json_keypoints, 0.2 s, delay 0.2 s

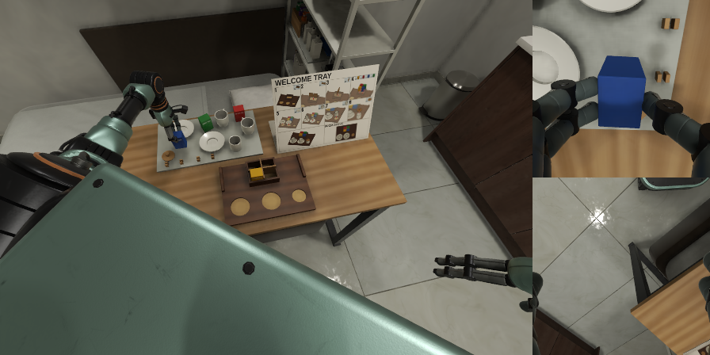R 315 -325 340, 0 0 -100, 0 100 0, 126, tips 0 -75 146, 12 74 147, -12 74 147. L 444 600 121, 0 1 -100, -79 -61 -1, 31, tips 0 24 145, 12 -24 146, -12 -24 146. Base. Camera 111 30 802, 42 22 -88, 46 -89 0
{"right": {"points": [315.1, -324.7, 460.1, 314.7, -397.8, 340.1, 314.7, -251.7, 340.1], "thumb": [0.0, -74.9, 145.6], "index": [11.5, 73.6, 146.7], "middle": [-11.5, 73.6, 146.7]}, "left": {"points": [444.0, 598.8, 241.2, 424.2, 584.1, 121.0, 464.3, 614.9, 121.3], "thumb": [0.0, 23.6, 145.0], "index": [11.5, -24.1, 146.2], "middle": [-11.5, -24.1, 146.1]}, "base": [0.0, 0.0, 0.000]}

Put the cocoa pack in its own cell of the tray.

{"right": {"points": [314.6, -325.0, 460.2, 314.1, -398.1, 340.2, 314.1, -252.0, 340.2]}, "left": {"points": [417.5, 517.1, 274.1, 403.9, 504.6, 154.2, 429.9, 528.9, 154.0], "thumb": [0.0, 11.1, 140.9], "index": [11.5, -14.3, 143.4], "middle": [-11.5, -15.2, 143.5]}}
